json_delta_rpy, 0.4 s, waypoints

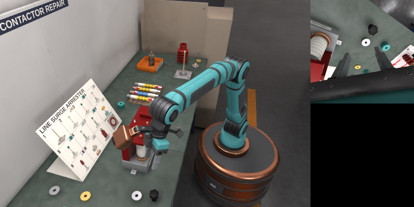R 653 616 170, 22 19 -96, -40 91 9, 58. Camera 642 1196 878, -1 -80 -60, -100 2 -1

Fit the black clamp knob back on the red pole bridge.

{"arm": {"position": {"x": -9.1, "y": 62.1, "z": -92.1}, "rotation": {"roll": -11.3, "pitch": 12.8, "yaw": 19.6}}}
